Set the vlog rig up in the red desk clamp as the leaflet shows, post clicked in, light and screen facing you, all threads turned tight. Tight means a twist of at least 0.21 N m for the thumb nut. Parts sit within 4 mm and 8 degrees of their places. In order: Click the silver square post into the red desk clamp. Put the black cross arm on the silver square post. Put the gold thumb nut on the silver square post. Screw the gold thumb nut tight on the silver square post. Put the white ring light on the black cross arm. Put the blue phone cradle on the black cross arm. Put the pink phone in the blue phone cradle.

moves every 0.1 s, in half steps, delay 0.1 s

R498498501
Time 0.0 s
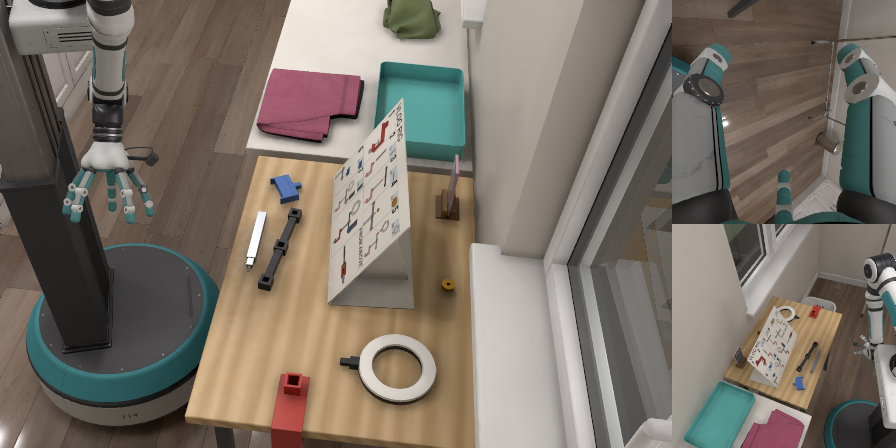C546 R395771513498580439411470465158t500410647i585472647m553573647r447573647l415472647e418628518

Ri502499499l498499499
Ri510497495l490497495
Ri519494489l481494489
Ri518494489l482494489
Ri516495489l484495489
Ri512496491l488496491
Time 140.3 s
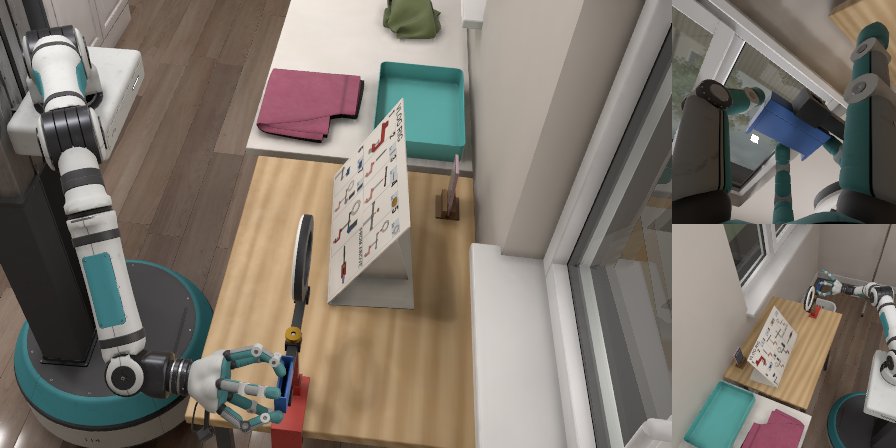C546 R491761403600501490510470595076t500453646i601467639m532550647r481524642l408470644e400695483

R491494504i509497492m502501500r492512502l488496491
R482496505i508497493m500498500l495499495
R469496505i509497492m499497500l492498493
R459496504i507498494
R466496504i504499496m498497500
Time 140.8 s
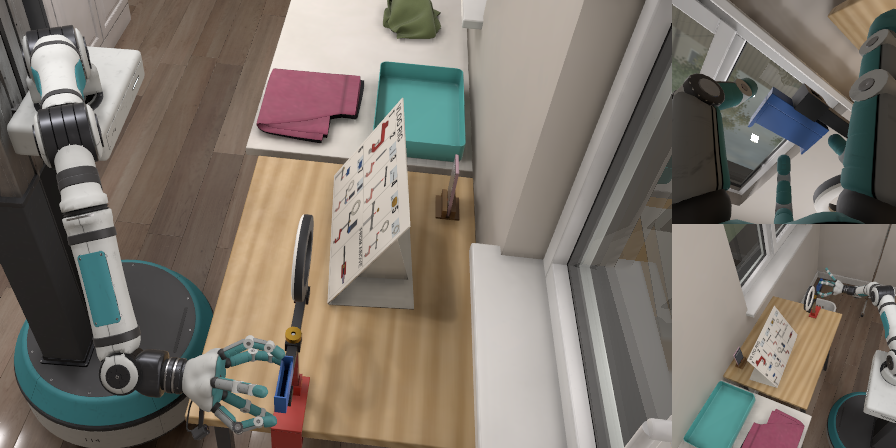C546 R486761404600501490510470595101t500444646i609464633m537552647r467545646l392465633e398693483

R483498504i503499497l497499497
Rm498497500
Rm498497500
Rm500499500
R496488505t500504500m499498500r502497500
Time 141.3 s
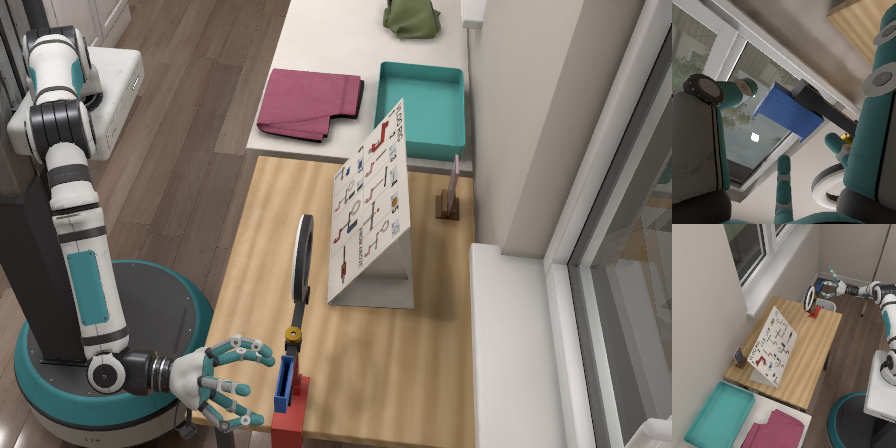C546 R483761404600501490510470595098t500444646i613463629m535548647r467545646l389464631e397692482

R494474509t500507500m497496500r504494500
R494454512t500510500m495493500r506492500
R493436515498498501500t500511500m493491500r507491500
R497420520494496502500t500512500m493490500r507491500
R501410526490494502500t500511500m493490500r507491500
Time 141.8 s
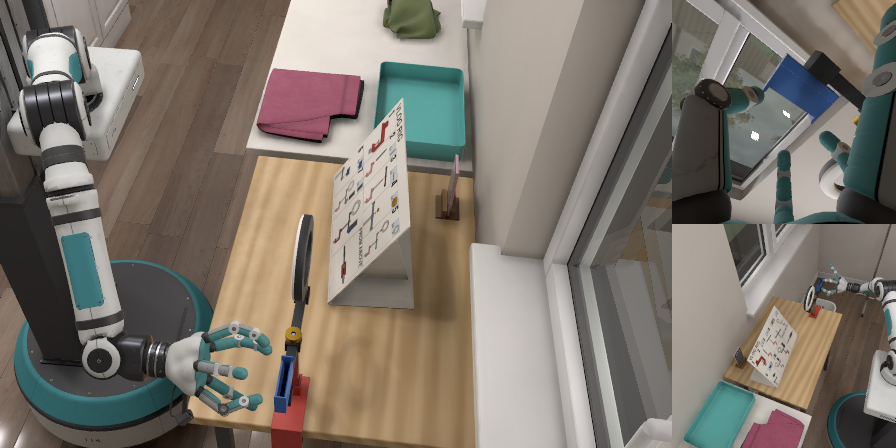C546 R482750406600502491509471595078t500455646i613463629m530541647r473537647l389464631e396683484

R511404536483488504500t500511500m493490500r507491500
R518402546474482508500t500511500m493490500r507490500
R524412552464478511500t500511500m493490500r507490500
R527422552456476511500t500510500m493490500r506491500
R527436552452472512500t500504500m493491500r503496500
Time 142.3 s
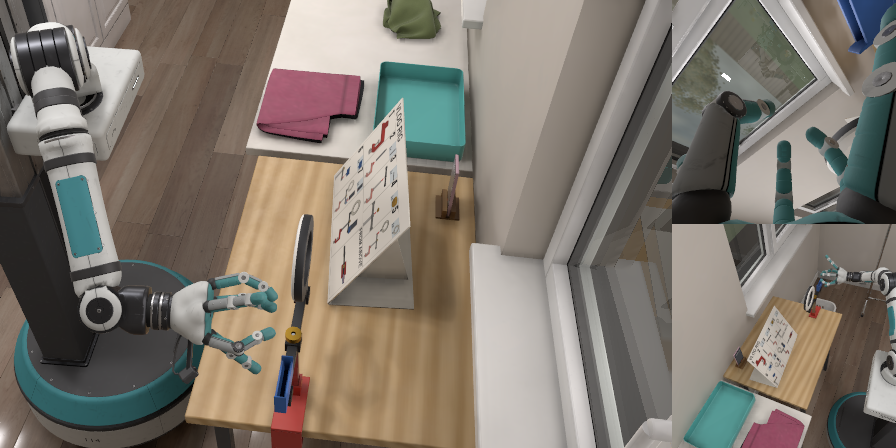C546 R487727417600508503497494600043t500473646i613463629m520526647r483523647l389464631e395665493

R527444549451470510500t500503500m496495500r502497500
R526452548451470510500t500501500m499499499
R524456544451470507500t500506498i498501502m497497498r504495498l500500499
R523460543451470507500t500500499i501500500m499499500r501499500l499499498
R521466541452470504500t500499500m499498500l497499497
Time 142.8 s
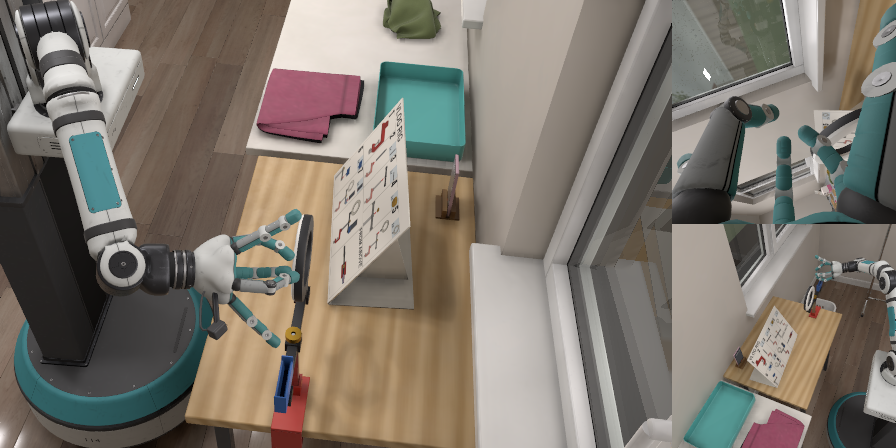C546 R494714430595523523470536588029t500479646i612464630m514520646r487518646l390464632e397656500

R520470542453470503500l498499498
R521474544453468503500t500499501
R521474544452468502500l496499497
R521478544452466502500
R518480543454466501500l497499497
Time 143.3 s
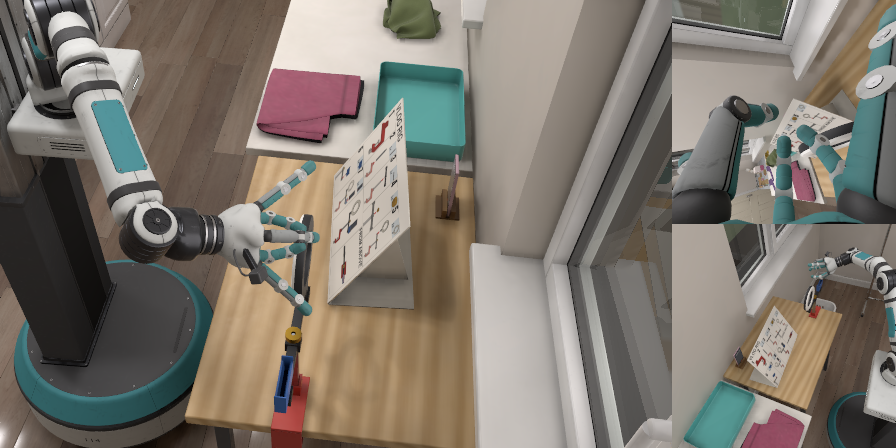C546 R500708441585539535448567553030t500477646i612464630m514518646r487518647l389464631e401652505

R519480545453466499500
R518482546454464498500
R518484546454464498500
R518484543456464497500
R517486545456462497500
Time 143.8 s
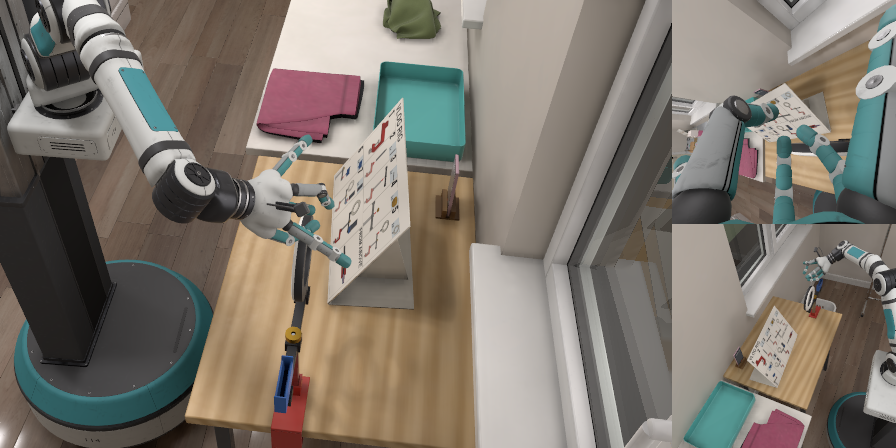C546 R506704454572556540440580496030t500477646i612464630m514518646r487518647l387463629e405649511

R515488543455462495500
R515486543457462494500
R515486543458460495500
R515488543458460495500
R515490543458460495500
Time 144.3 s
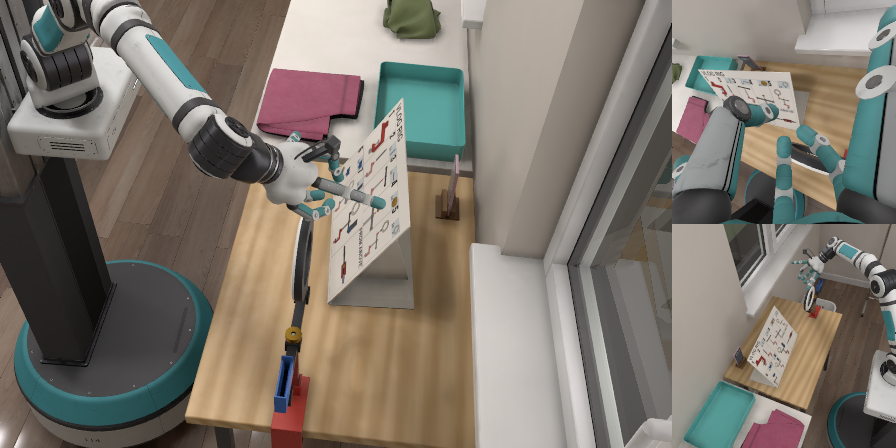C546 R510702463561569539452572450030t500477646i612464630m514518646r487518647l387463629e408646517

R515490543459460494500
R516490540459458494500
R514490541459458494500
R514492541461458496500
R514490541461458496500
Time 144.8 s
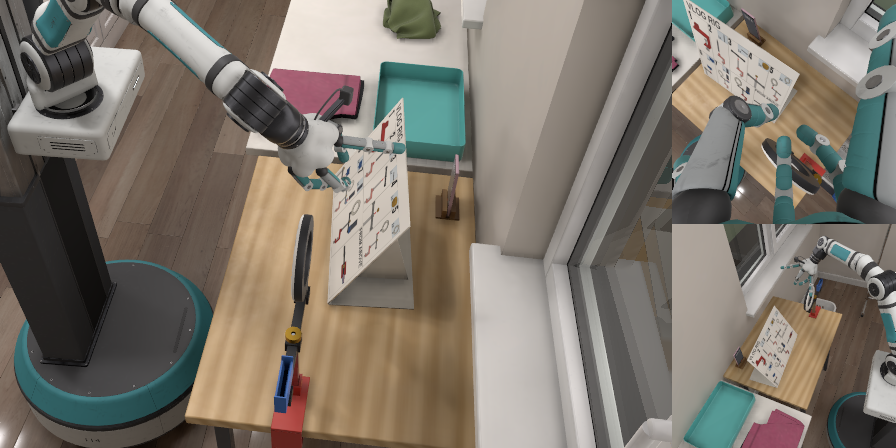C546 R515701474551580532482547413030t500477646i612464630m514518646r487518647l387463629e410642524

R514490541461458496500
R513492542461458496500
R513492542461458496500
R513492540461458496500
R512492541462456498500
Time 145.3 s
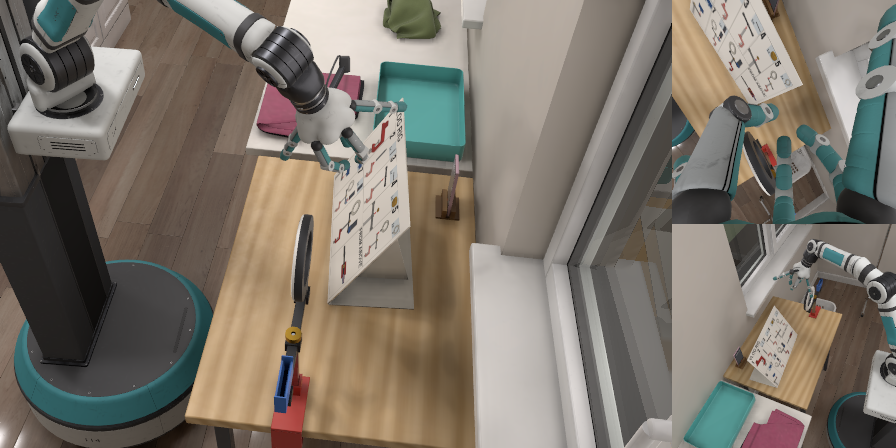C546 R519699485543589518524508403030t500477646i612464630m514518646r487518647l387463629e410637534

R513492542462456498500
R513492542462458498500
R511494544461458500500
R510496542461456500500
R511498544461456500500
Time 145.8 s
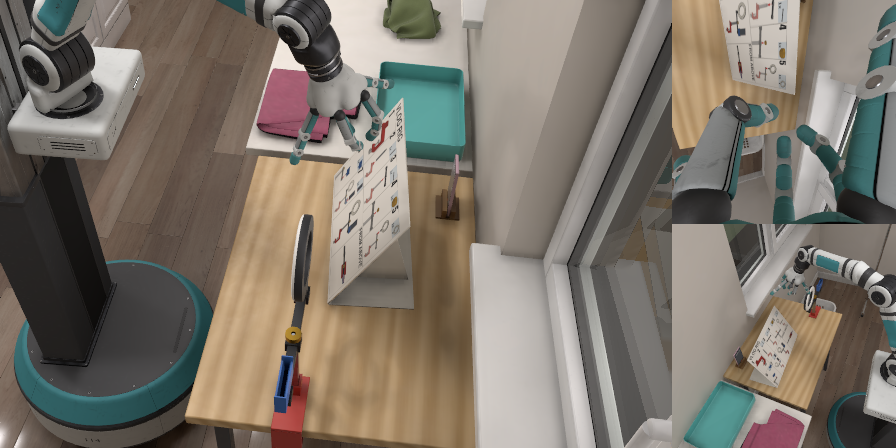C546 R523698495539592503557479421030t500477646i612464630m514518646r487518647l387463629e409634541

R509500545461458500500
R508500546461458503500
R506502547461458503500
R507504549459458504500
R508506550460460506500
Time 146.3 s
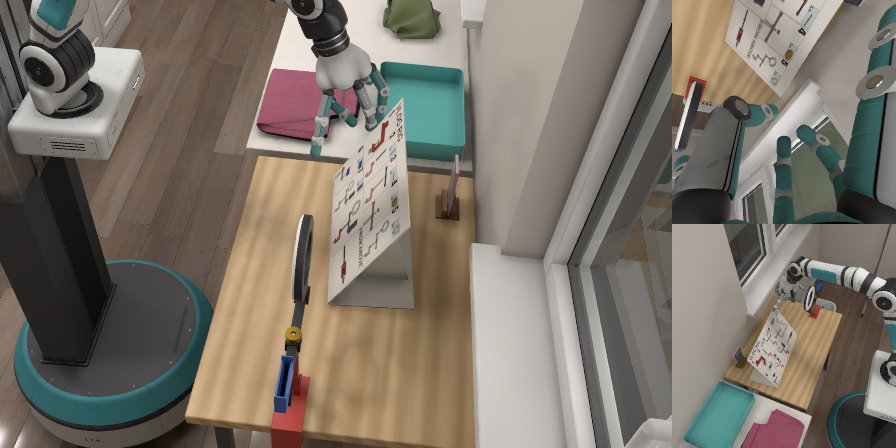C546 R526699508539590483584457466030t500477646i612464630m514518646r487518647l387463629e406630552

R511506554460460506500
R513508557460460509500
R516510562459460512500
R522514570460462513500
R526522582464464515500
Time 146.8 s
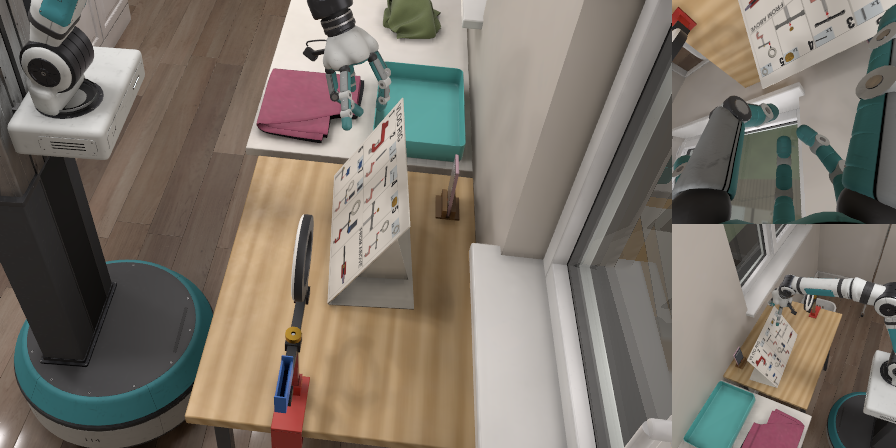C546 R530701521540585467591461511030t500477646i612464630m514518646r487518647l387463629e405629558

R517536581475472517500
R502552569488484514500
R492550552497494510500
R492536540499498506500
R496520525
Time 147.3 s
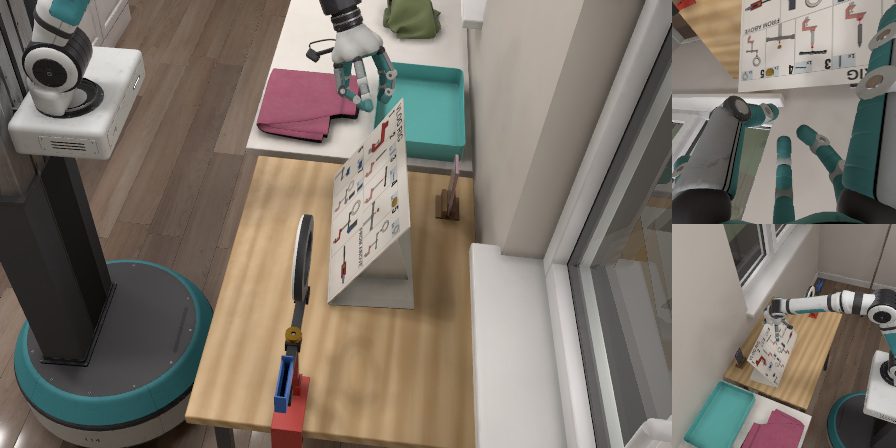C546 R533712539536584460591475532030t500477646i612464630m514518646r487518647l387463629e411632564

R497508510501500502500
hold
R498498497
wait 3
R497498495
hold
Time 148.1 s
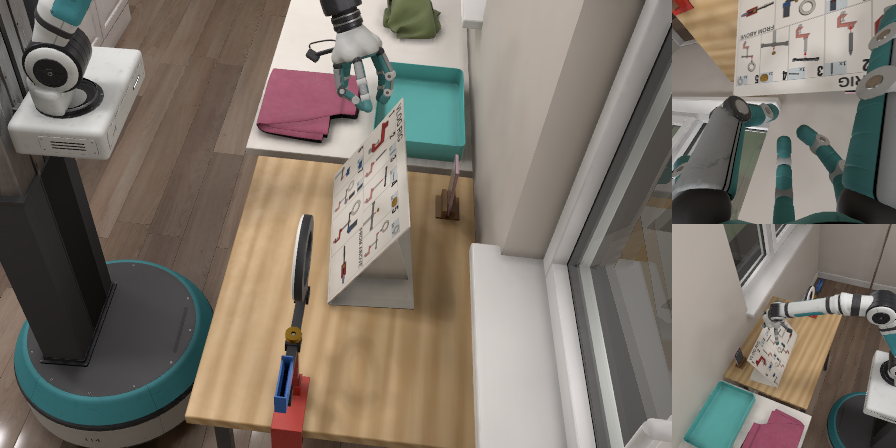C546 R533714542536585461592476532030t500477646i612464630m514518646r487518647l387463629e412632565

hold
hold
B503501498
B511505492
B522510485
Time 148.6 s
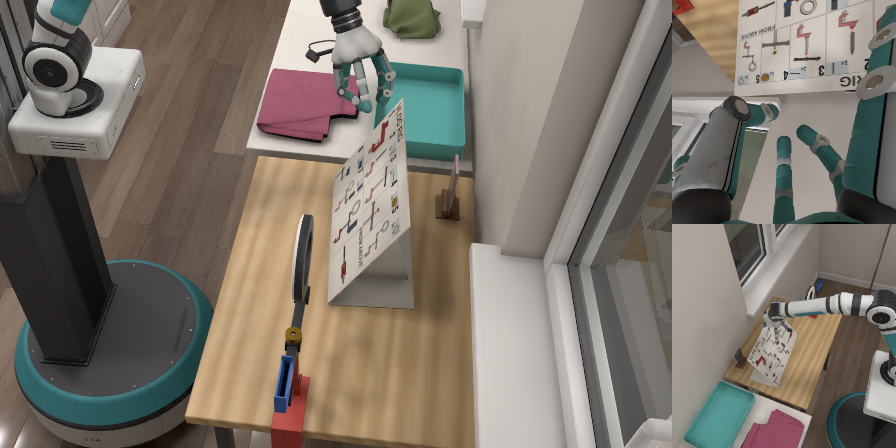C546 R533714540535585460592476531030t500477646i612464630m514518646r487518647l387463629e414632565

B533514478
B540517473
B544518470
R499500498 B544518470
B542517472
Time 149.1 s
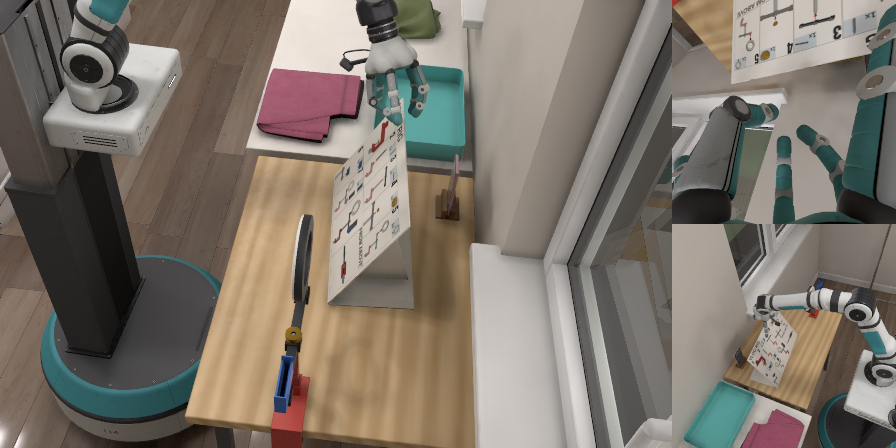C546 R550714531532585457594476523030t500477646i612464630m514518646r487518647l387463629e430632566

B536515475
B527512481
B516508488
hold
hold
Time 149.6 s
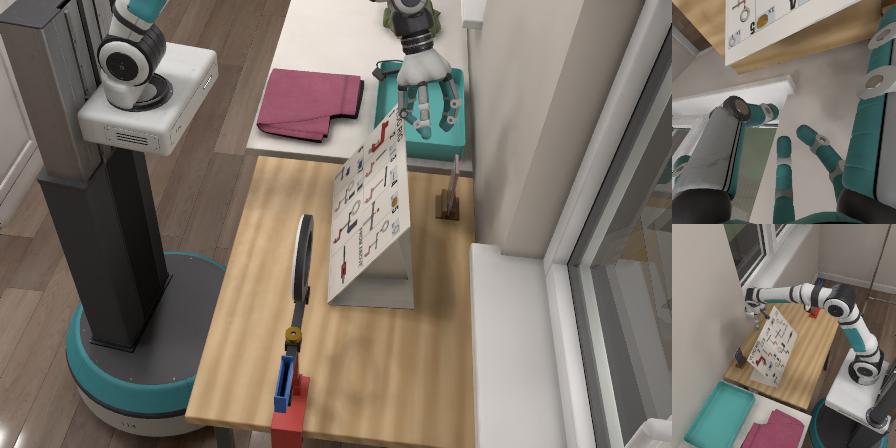C546 R563714523528585455596477516030t500477646i612464630m514518646r487518647l387463629e447632566

hold
hold
hold
hold
hold
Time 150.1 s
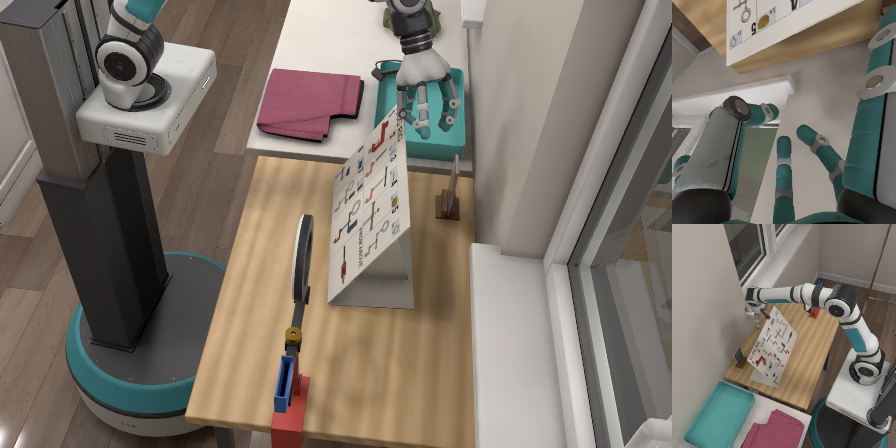C546 R562714522529585455596476517030t500477646i612464630m514518646r487518647l387463629e448632566

hold
R503506508502498496500
R511516519507498493500
R517516527512496486500
R519512533519494482500
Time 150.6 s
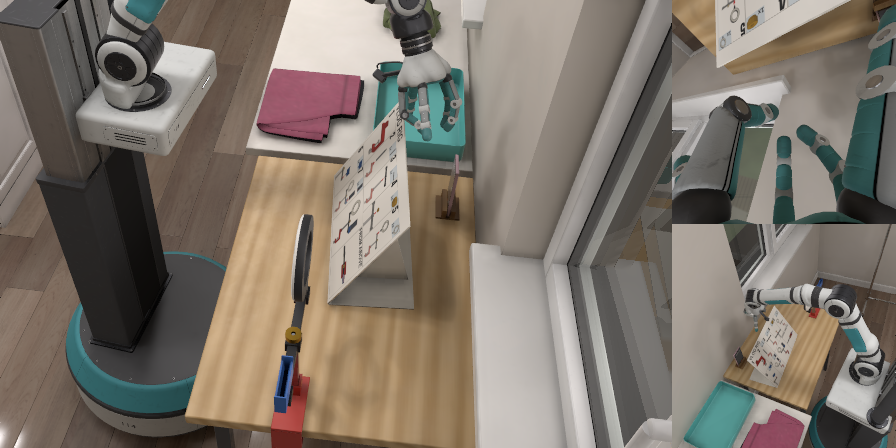C546 R565717526534585460594471517030t500477646i612464630m514518646r487518647l387463629e448632566

R523510540526498484500
R529514548530504494500
R536526555525510507500
R541538559517514520500
R542554561510516528500
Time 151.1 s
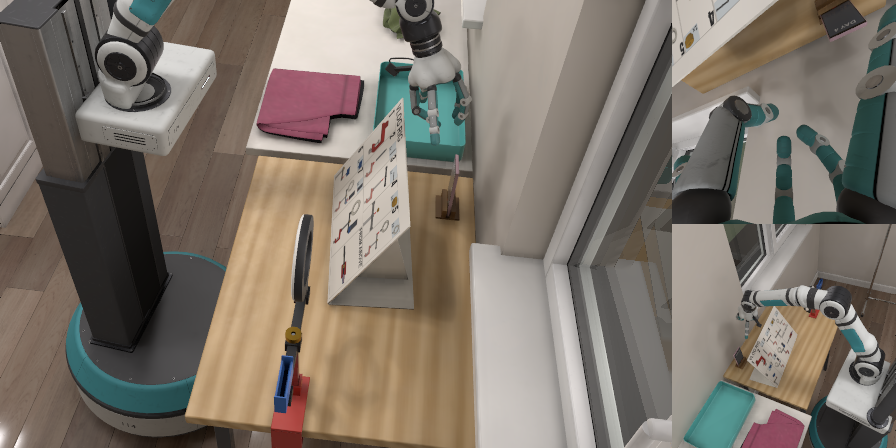C546 R573722539535591475594466506030t500477646i612464630m514518646r487518647l387463629e452635566

R540566560505516531500
R535576556501516529500
R531582551500514527500
R528580544498512526500
R526576538498510521500
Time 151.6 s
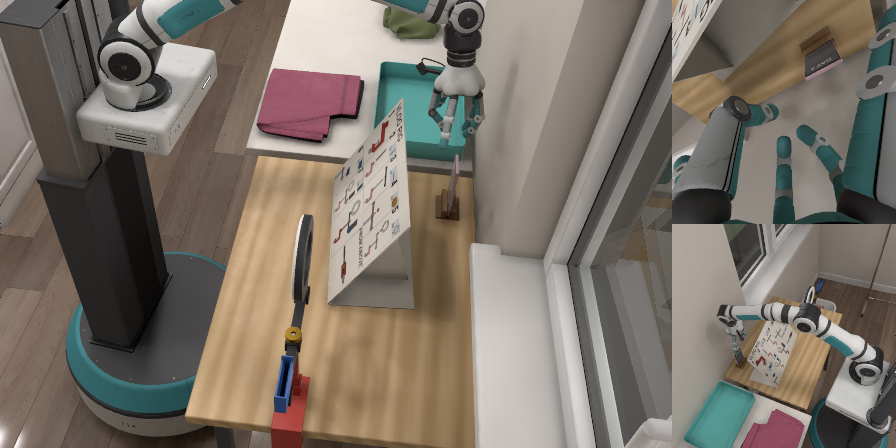C546 R584744555503597475599495490030t500477646i612464630m514518646r487518647l387463629e481664572

R524576537
R521576537500502503500
R515570528
R510564518
R506548508
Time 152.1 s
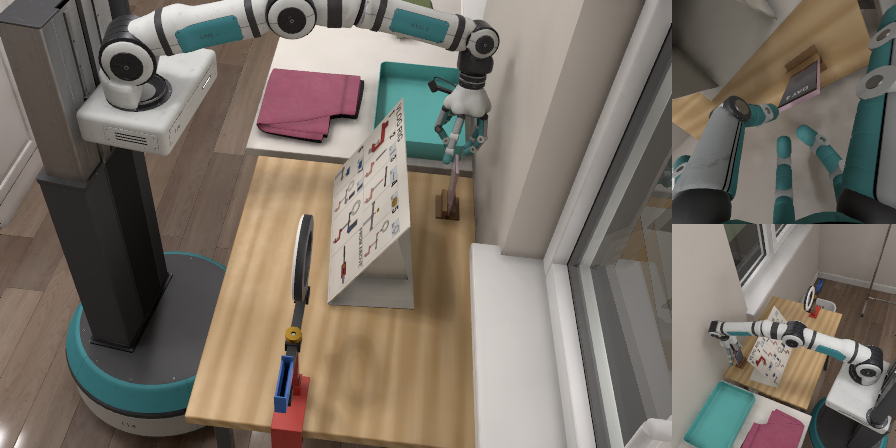C546 R589762563496597474599500488030t500477646i612464630m514518646r487518647l387463629e490683575

R501532504
R497514500
hold
hold
hold
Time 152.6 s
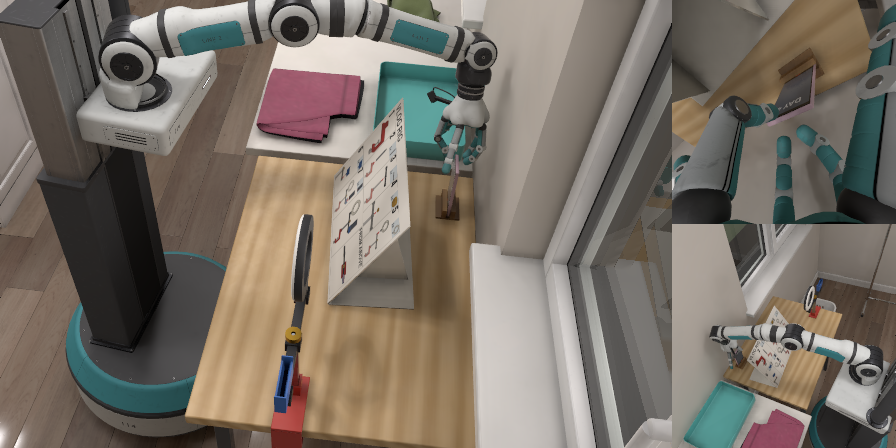C546 R589768564497597474599500488030t500477646i612464630m514518646r487518647l387463629e491688576

R499510498
R500522500
R497532500500498500500
R497534500
R496532498
R497526500502500499500
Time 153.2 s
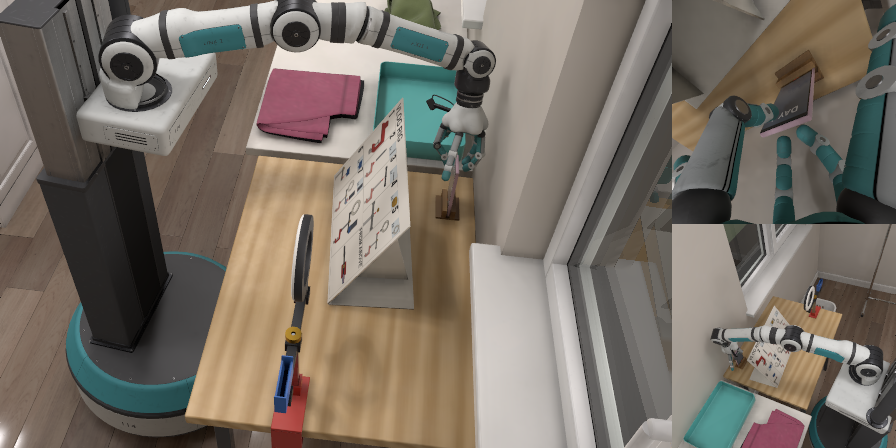C546 R590776564497597474599500489030t500477646i612464630m514518646r487518647l387463629e492693576

R497516500
R496510498
hold
R496500498
hold
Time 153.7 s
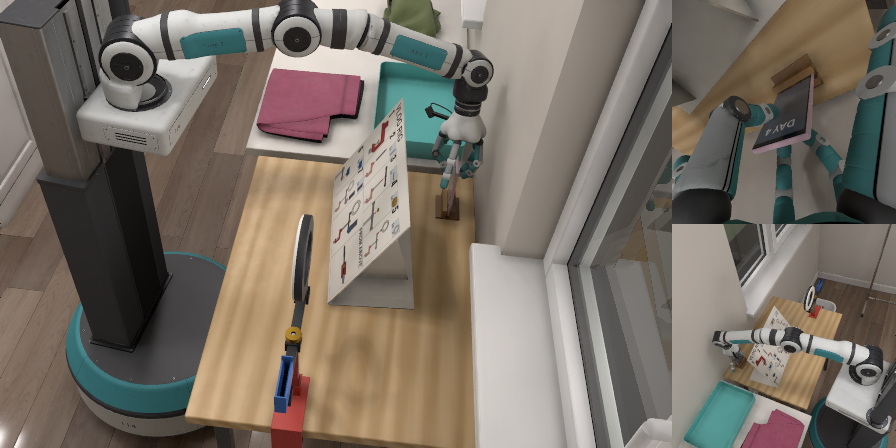C546 R590780564497597475599500489030t500477646i612464630m514518646r487518647l387463629e492694576

hold
Rt500501500m499499500r501498500
Rt500505500m497497500r503496500
hold
Rt500505500m497496500r503495500
Rt500505500m497496500r503495500
Rt500505500m497496500r503495500
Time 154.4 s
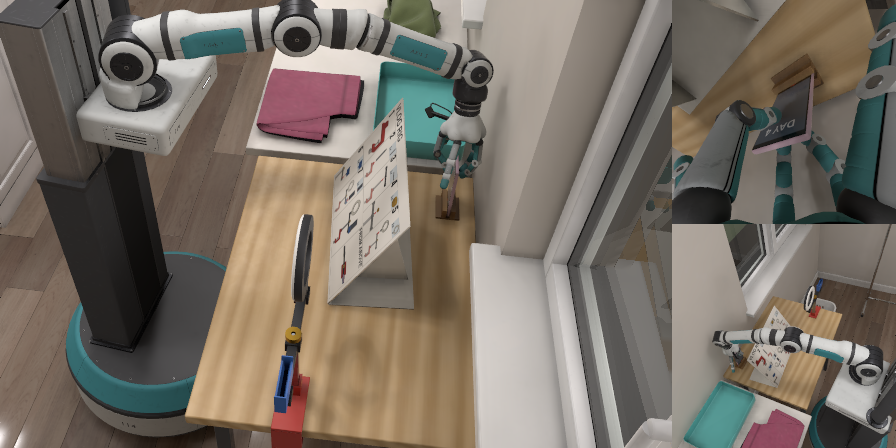C546 R590780564497597475599500489020t500482646i612464630m511515647r490514647l387463629e492694576

Rt500505500m497496500r504495499
Rt500505500m497496500r504495499
Rt500505500m497496500r504495500
Rt500499500m497496500r501500500
Rt500499499m496495499r500500499
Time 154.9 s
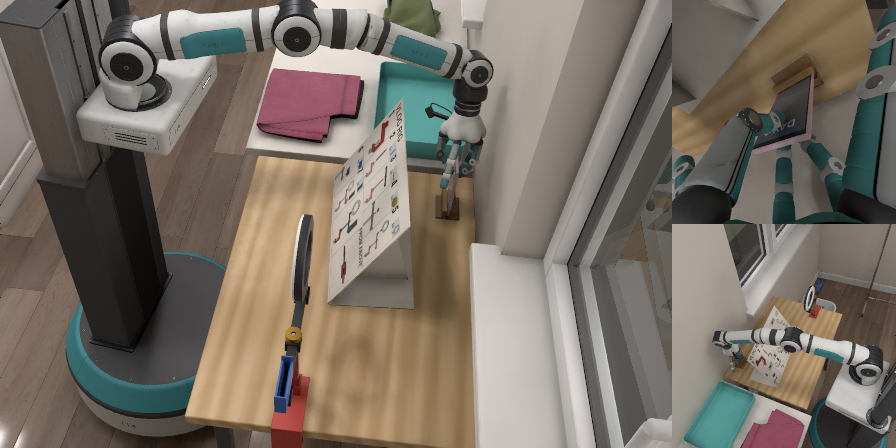C546 R590780564497597475599500489008t500488648i612464630m508510647r493509648l387463629e492694576

Rm495494500
Rt500507497i500500499m496495497r505494497l501500501
Rt500518490i498501502m491488490r511486491l505502504
Rt500527482i495501504m486481481r516479483l506502505
Rt500529479i494502505m484478479r517478480l506502505
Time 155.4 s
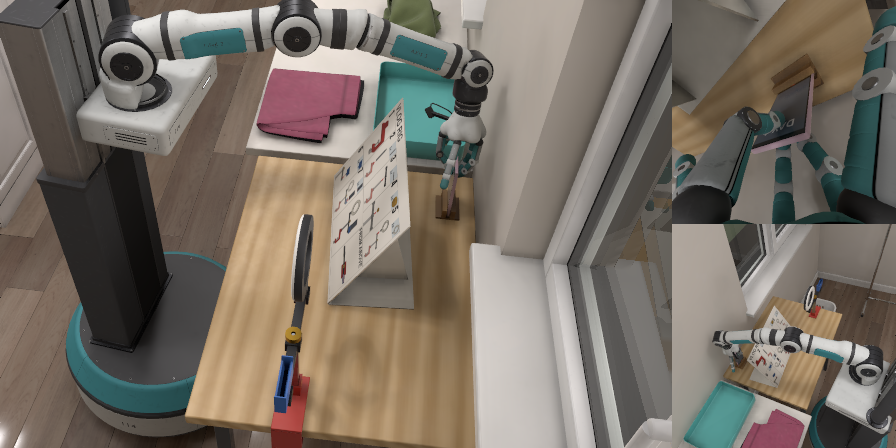C546 R590780564497597475599500489004t500489646i609465633m506507647r494507647l391465632e492694576

Ri494502505l506502505
Ri496501503l506502505
Rt500527480i498501502r516478480l506502505
Ri498501501l506502504
Rl506502504
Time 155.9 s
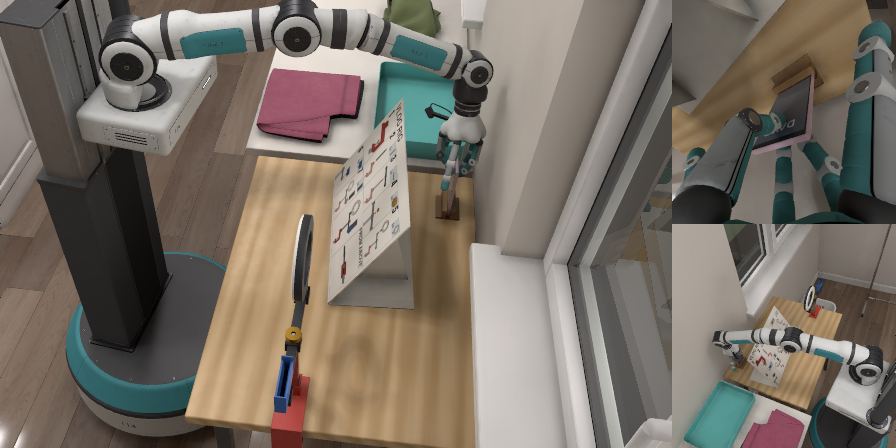C546 R590780564497597475599500489004t500489646i602467639m506507647r494507647l398467638e492694576

Rl506502504
Ri502499499l506502504
hold
R496494498
hold
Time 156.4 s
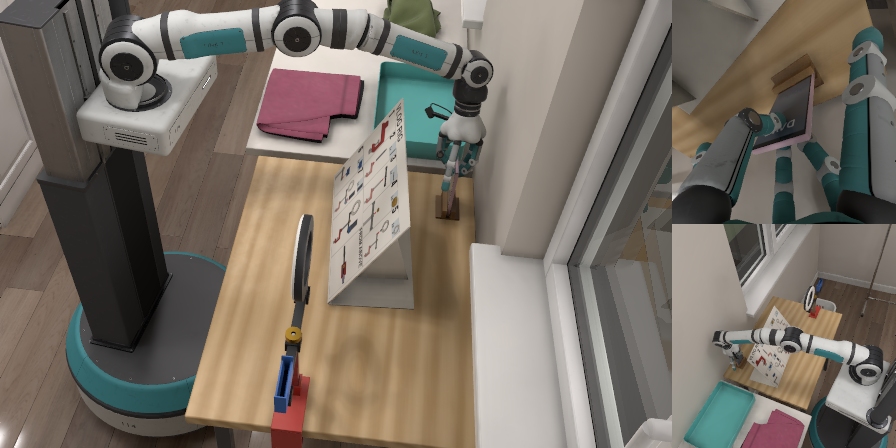C546 R590780564497597475599500489004t500489646i599468641m506507647r494507647l407470644e492694576

hold
hold
R496484501
R496470501
R493454500
R490444497
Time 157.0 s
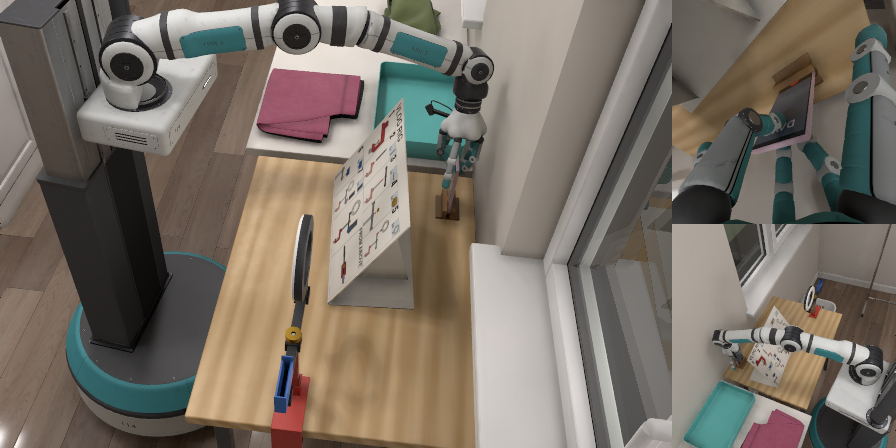C546 R590777564497597475599500489004t500489646i600468640m506507647r494507647l407470644e492692576

R478434476
R467432453
R461430430
R460432418
R462434414
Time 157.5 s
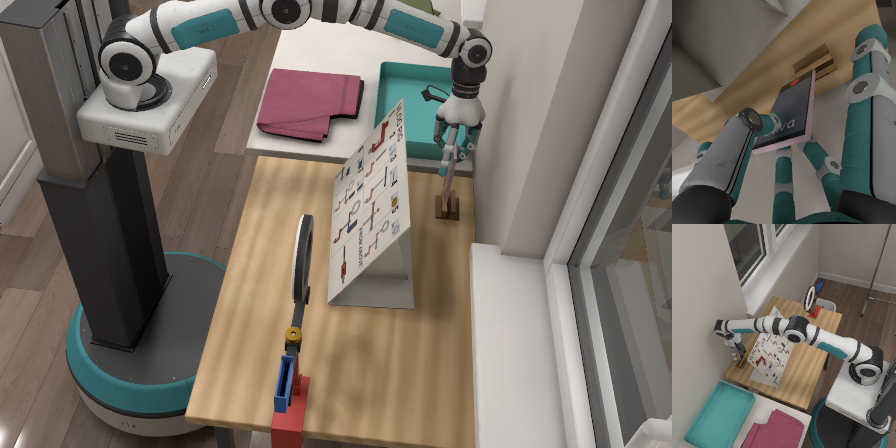C546 R584761556498597475599499489004t500489646i600468640m506507647r494507647l407470644e486674572

R465434415
R465432415498498497500t501526480r516477479l499500499
R464432413496496488500
R462432414496496483500
R462434414495496482500t501526481l502500501
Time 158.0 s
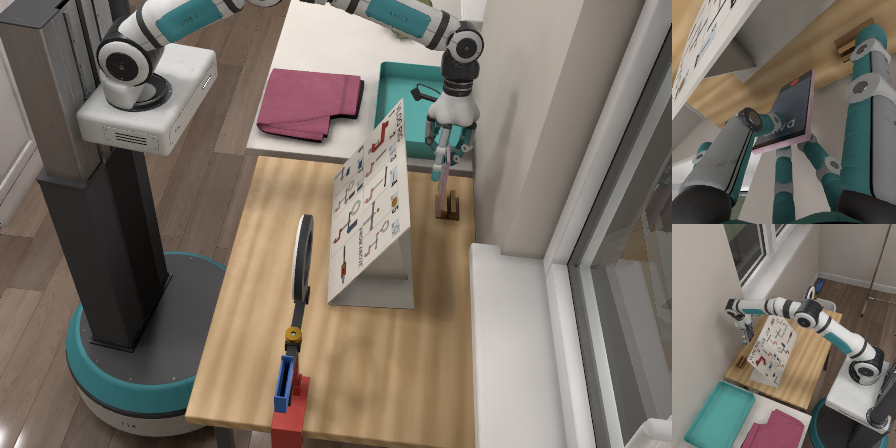C546 R574742531504596473599494491003t500489646i600468640m506507647r494507647l407470643e472653561

R462436414495496482500
R461436413493496480500
R458438412493494480500
R456440413495494482500
R455442412496496481500
